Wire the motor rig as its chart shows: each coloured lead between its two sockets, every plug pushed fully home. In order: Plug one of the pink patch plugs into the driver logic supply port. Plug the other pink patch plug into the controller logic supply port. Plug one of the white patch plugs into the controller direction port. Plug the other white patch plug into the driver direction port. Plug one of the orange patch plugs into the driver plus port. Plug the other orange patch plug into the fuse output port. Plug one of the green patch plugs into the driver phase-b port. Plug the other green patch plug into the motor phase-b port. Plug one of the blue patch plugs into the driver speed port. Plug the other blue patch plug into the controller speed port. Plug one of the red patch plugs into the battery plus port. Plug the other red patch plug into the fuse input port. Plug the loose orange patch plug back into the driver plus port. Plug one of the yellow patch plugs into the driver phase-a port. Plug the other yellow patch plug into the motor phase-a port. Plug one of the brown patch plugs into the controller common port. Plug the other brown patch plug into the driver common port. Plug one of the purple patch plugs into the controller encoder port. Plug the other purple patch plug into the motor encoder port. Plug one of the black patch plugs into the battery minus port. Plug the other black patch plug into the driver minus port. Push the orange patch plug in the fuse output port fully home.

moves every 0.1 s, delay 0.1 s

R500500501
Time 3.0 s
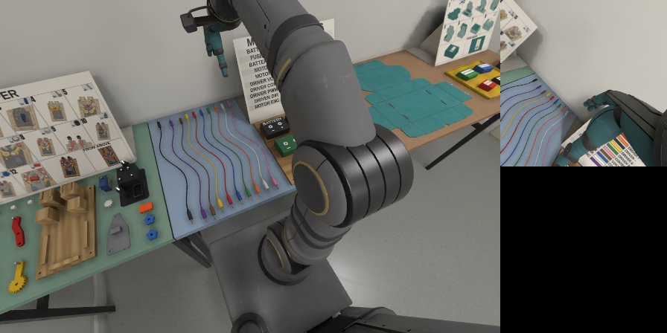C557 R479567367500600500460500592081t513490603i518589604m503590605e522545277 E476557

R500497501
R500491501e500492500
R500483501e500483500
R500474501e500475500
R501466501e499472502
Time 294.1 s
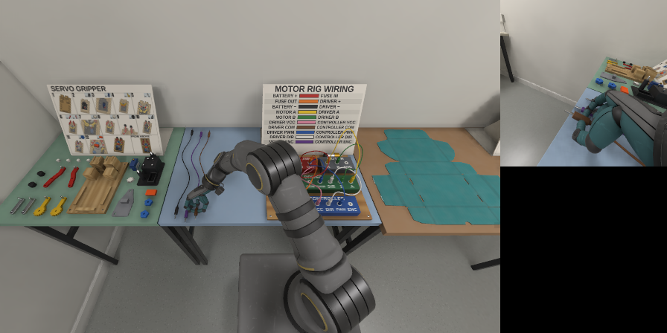C552 R455666330500585448400501502000t516533590i515552591m505538553e510573308 E500552

R501499501e461508473
Re462512473
Re462516472
Re463521472
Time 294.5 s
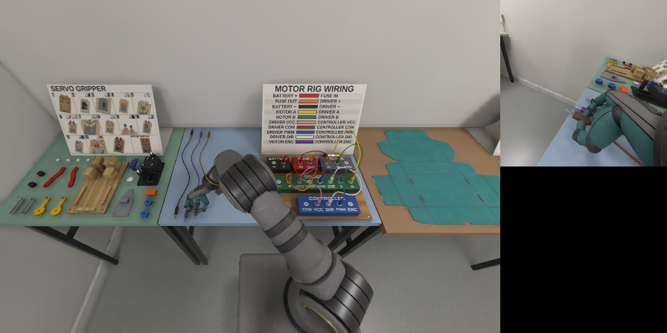C552 R455666330500585448400501502000t516533590i515552591m505538553e501575302 E500552

Re464526471
Rt501509496i502491496e465532471
Rt501510494i502489495e467538470
Rt501512493i502488494e471542472
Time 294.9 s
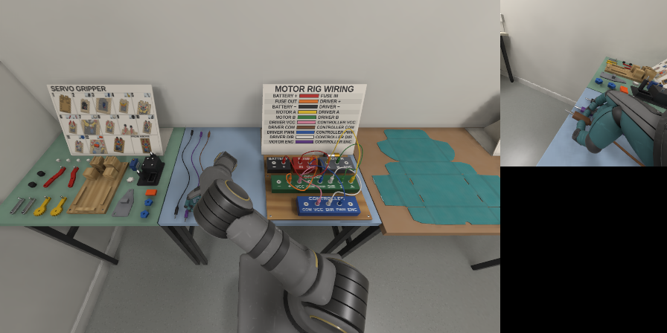C552 R455666330500585448400501502000t516533590i515551591m505538553e487585291 E500552

R500499500t502514491i503486492e475547474
Rt502515490i503485491e480550477
Rt502516490i503484491e484556478
R504493501e490542483
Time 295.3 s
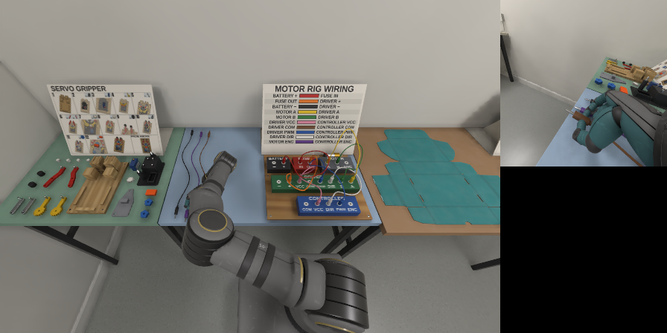C552 R455666330500586449400501502000t516533589i516551591m505538553e480600283 E500552

R511482502e496519492
R521467504501502500500e499494495
R530451506504506500500t502512493i501487493m500500499e499481492
R535442507510513500500t502509496i501490495
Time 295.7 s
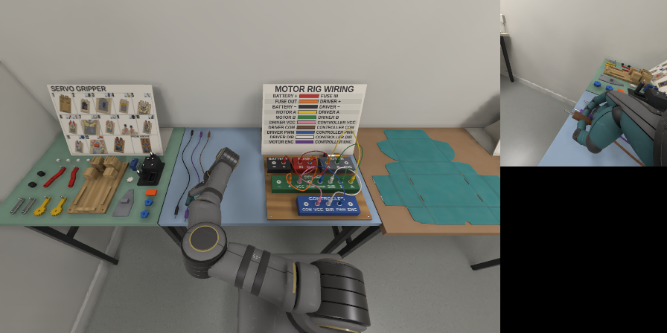C552 R458660331499586449400500502000t515533589i517551591m505538553e479605281 E500552

R535441507517521500500t502511495i500489494
R535445507523528499500t502513493i498487492
R534451508526531499500t503515491i500485491e496484449
R535457510528533498500t504517489i502484490e497496447
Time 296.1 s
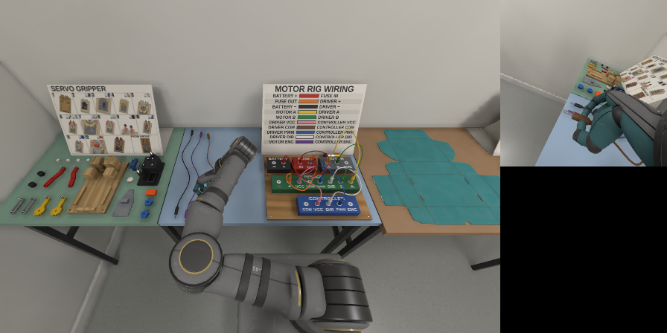C552 R469641334489595471404498528000t515533590i517551591m505538552e478595269 E500552

R536463512528533497500e498508449
R536469516528533495500e499517453
R536475520527534493500t503516490e500527458
R536481525526535490500
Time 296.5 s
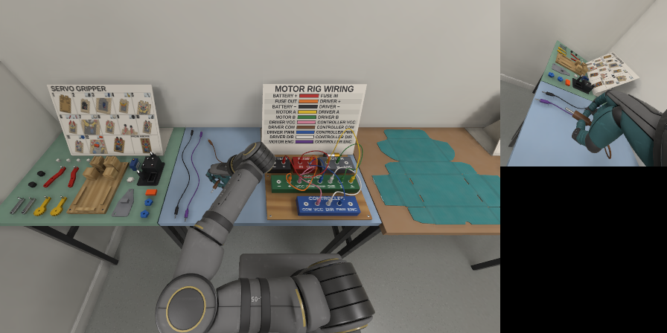C552 R478631339488599500417490554000t516533589i515551591m505538552e477596257 E500552

R537488528524536488500
R538494527521536484500e504555479
R539498523518536482500e507567488
R543501516516536479500e512574495
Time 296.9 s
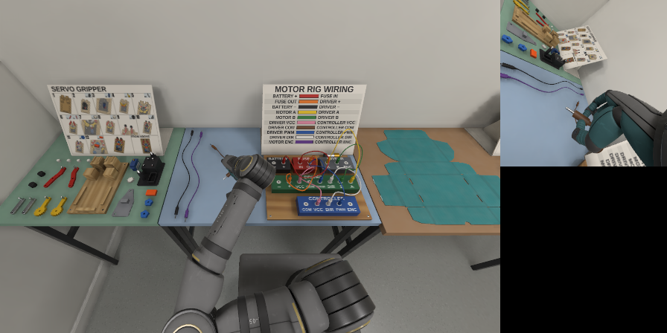C552 R490628347506596526440483578000t517533589i515551591m505538552e478608248 E500552

R547502508513536476500e517573500
R546501501511532478500e518559500
R534500498507522484500e514539501
Re508520500
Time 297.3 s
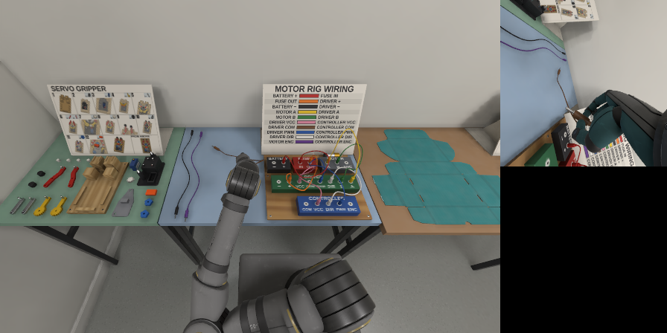C552 R506628350541586530470481594000t517533589i515551591m505538552e483632247 E500552

R509499500501505496500
R504500501500502498500t501512493i503488493
Rt500508496i502492496
Rt500506497i501493497
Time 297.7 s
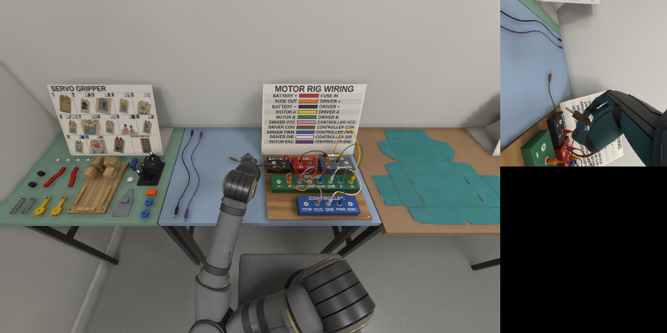C552 R508628349545584529473481595000t517533589i515551591m505538552e484634247 E500552

hold
hold
hold
hold
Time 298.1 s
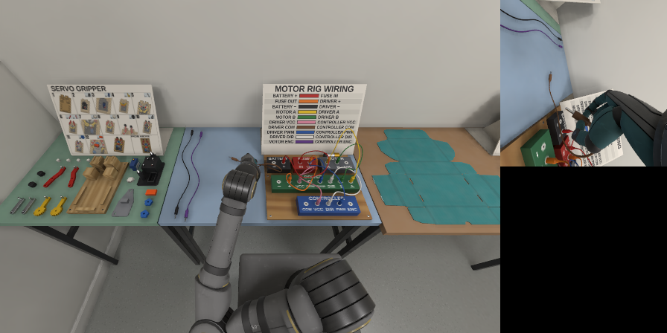C552 R508628349545584529474481595000t516532590i515551591m505538552e484634247 E500552

hold
hold
hold
hold
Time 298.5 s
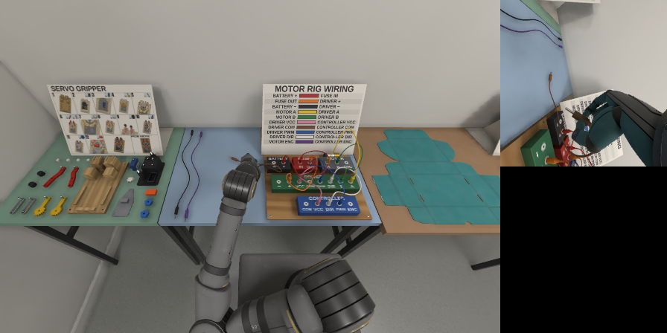C552 R508628349545584529474481595000t516532590i515551591m505538552e484634247 E500552

hold
hold
hold
hold
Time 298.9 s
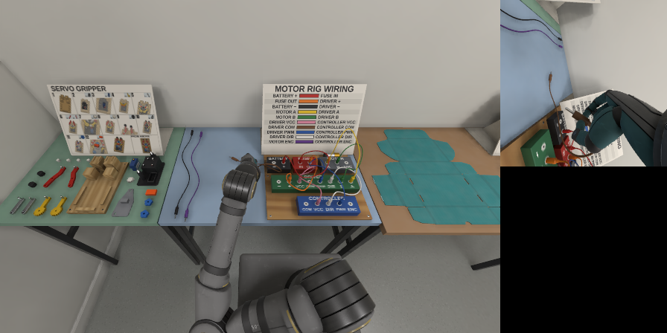C552 R508628349545584529474481595000t516532590i515551591m505538552e484634247 E500552

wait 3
R502499502
R503499504500499500500e497494500
R505499507500497499500e495488500
R506499510500496499500e493482500
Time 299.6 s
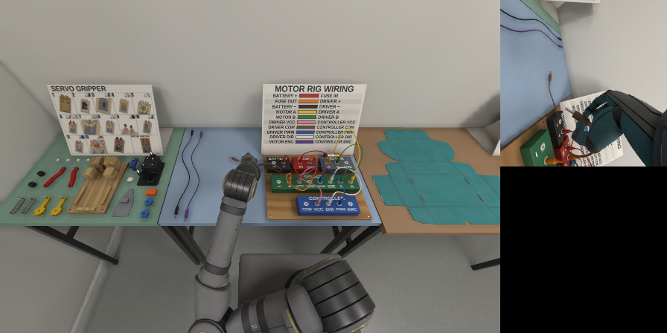C552 R508628350545584530473481594000t516532590i515551591m505538552e483632247 E500552

R509499513500495498500e491476501
R511499516501494498500e490470504
R514499518501493497500e488463503
R516500519501493497500e489457507
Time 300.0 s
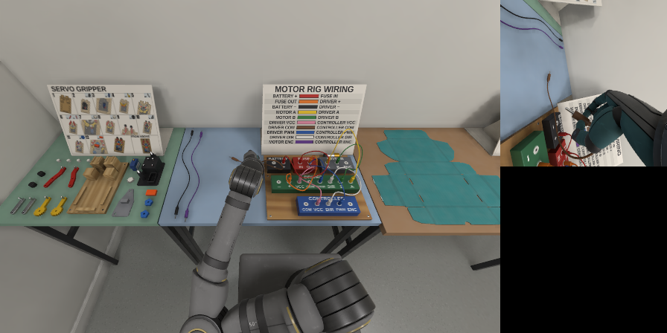C552 R510628354545583532467482593000t516532590i515551591m505538552e481627247 E500552

R519501520501494497500t500508496i502492495e490451509
R522503520501495496500t500510495i502490494e492446510
R524505519501496496500t500512494i502488493e496440511
R527507517502497495500t500510495i502490495e501435512
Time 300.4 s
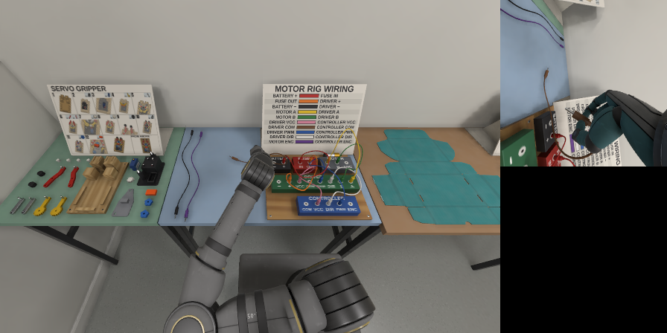C552 R517628361546581536460482590000t516532590i515551591m505538552e477608251 E500552

R529511514502499495500t501512494i503489494e507432514
R531514512502503494500t501513493i503487493e513430516
R531519509502508493500t502515492i502485491e519431518
R526521505501515493500t503516490i500484489e524434517
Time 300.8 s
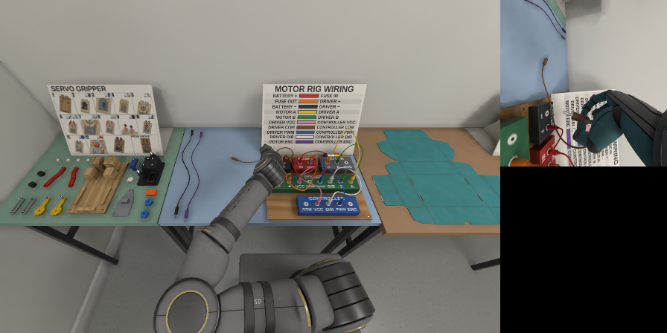C552 R525631365550578538459483590000t514533590i517551591m505538552e479592254 E500552

R516519501500519493500e530437517
R505512497500521493500i503484490e536439516
R495503495500521494500e542441517
R489494492500521495500t503515491i503486491e547446519
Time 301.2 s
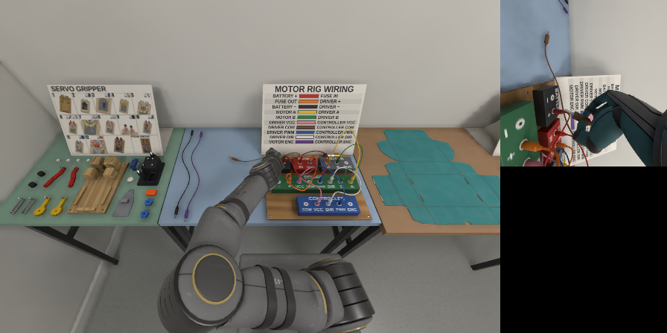C552 R530637365562573528476484596000t515533589i516550590m505538552e487572260 E500552

R485487488500522495500t502511494i501489494e548453520
R484478484499522495500t502506497i501493497e547461519
R483470480499522495500t501507497e543469518
R483463477499523495500t502510495i502491495e539475515
